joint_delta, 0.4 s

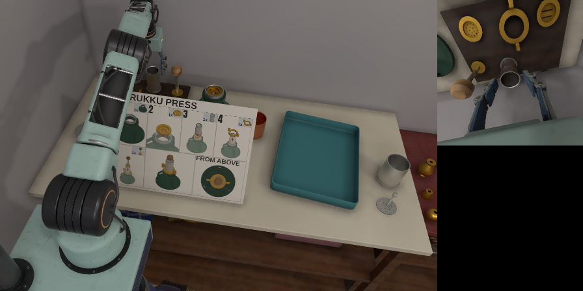R joints 1 68 18 40 -19 60 9, 777 71 111, 22 2 -98, -6 100 0, 68. Torso joints 378. Base. Camera -319 -268 964, 67 4 -75, 13 -99 6

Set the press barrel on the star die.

R500508498505499486501500
